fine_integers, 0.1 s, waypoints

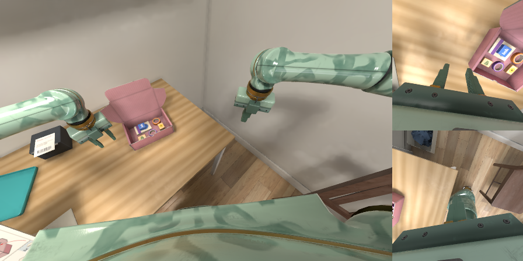R 428 -227 211, 1 0 -100, -39 -92 0, 0. L 431 324 137, 0 0 -100, 62 -79 0, 40. Base. Head -6 57. Camera 135 -8 603, 55 -6 -83, -11 -99 0
42780,-22710,21113,30790,-6232,131,0,43146,32372,13735,-29690,-10233,3,3997,0,0,0,-1129,9867

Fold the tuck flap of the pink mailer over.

42851,-22741,21144,30809,-6186,115,40,43206,32361,13705,-29682,-10229,18,3997,1240,-1927,487,-1129,9867
